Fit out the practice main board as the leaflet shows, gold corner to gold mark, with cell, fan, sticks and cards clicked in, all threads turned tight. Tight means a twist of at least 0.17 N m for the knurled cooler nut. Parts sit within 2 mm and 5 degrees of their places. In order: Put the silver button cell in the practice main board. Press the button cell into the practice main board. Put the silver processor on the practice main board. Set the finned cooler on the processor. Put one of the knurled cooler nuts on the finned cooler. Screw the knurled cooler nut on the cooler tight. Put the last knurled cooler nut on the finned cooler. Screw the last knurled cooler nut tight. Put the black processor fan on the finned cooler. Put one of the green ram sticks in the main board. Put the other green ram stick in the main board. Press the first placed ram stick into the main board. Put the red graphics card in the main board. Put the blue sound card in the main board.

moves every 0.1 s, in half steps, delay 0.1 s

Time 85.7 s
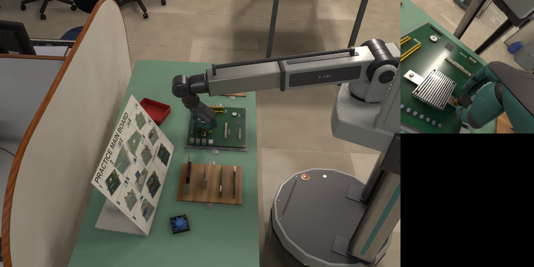C545 R500787544487599503598513486027t515526622i523569623m506569622r491531578l482532570e503732545

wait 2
Rt500504500i500499501m500498501
Rt500505500i500498501m500496501
Rt500505500i500496500m500496500
Rt500500499i500493499m500494500
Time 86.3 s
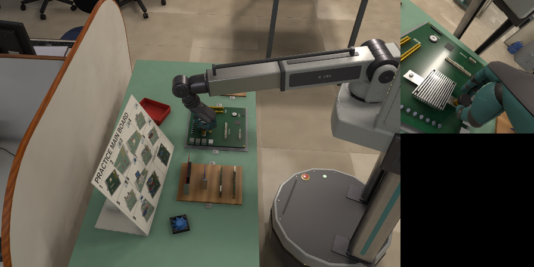C545 R500787544487599503598513486024t515528622i523568624m506566623r491531578l482532570e503732545

Ri500492499m500494500
Rm500499499
Rt500502500i500501500m500498499
Rt501513497i499498499m500494497r500499498l500500499
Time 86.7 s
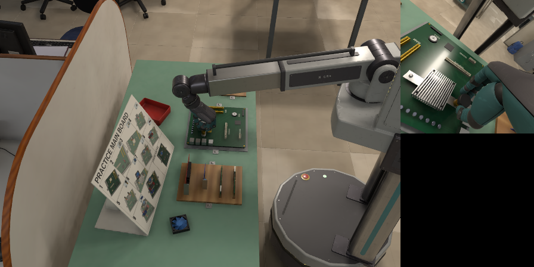C545 R500787544487599503598513486020t515527622i524562623m506564623r491531578l482532570e503732545

Rt502521493i499493498m500489496r500499496l501499496
Ri499491498l502499496
R501498502498514501500m499489496r500499496l502500496
R501498502498540501500r500499496l502500496
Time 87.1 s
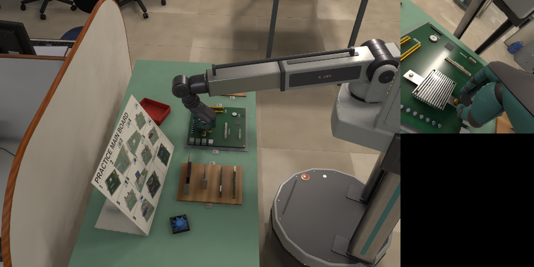C545 R500787544487599503598513485017t515530622i524562623m507563623r491531575l483531566e503732545

R500500500500572500500r500499496l501499496
R500500500500598500500r500499496l501499496
R499500498498614501500t502520493r500499496l500499496
R499500498498620501500t503523491i498491497m500488494r500499496
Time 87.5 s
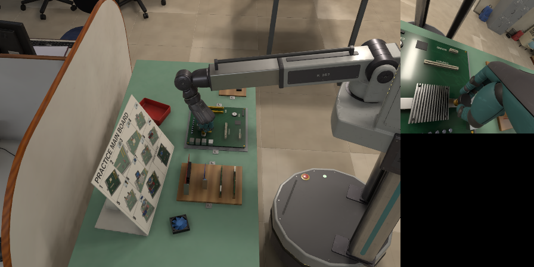C545 R500788544490599508580513442017t515530622i524561623m506562623r492530572l484530562e505732553

R498500501498618501500t503525490i498489497m500486494r500499496l500500498
R498500501499620503500t503526489r500499496l500501498
R498500501499620503500r500500496
R498500501499620503500r500500496
